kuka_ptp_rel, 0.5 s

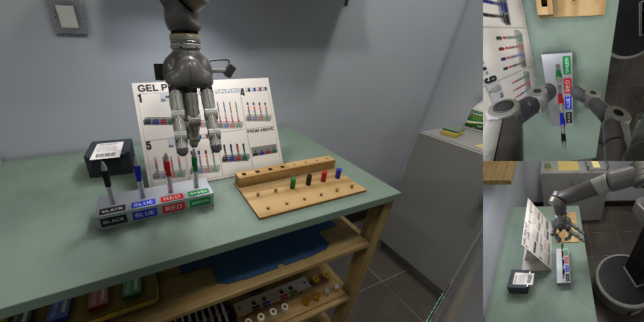R joints -27 53 -48 90 23 73 147, 644 -41 184, -8 3 -100, -93 36 8, 20, tips 0 -23 176, 30 125 157, 0 20 178, -30 125 157. Torso joints 867. Camera 169 194 389, 69 -56 -46, -62 -79 3

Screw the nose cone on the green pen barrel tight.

PTP_REL {A1 2.72, A2 -5.21, A3 7.77, A4 1.74, A5 -7.98, A6 -7.12, A7 -29.66}
GRIP(19.7)
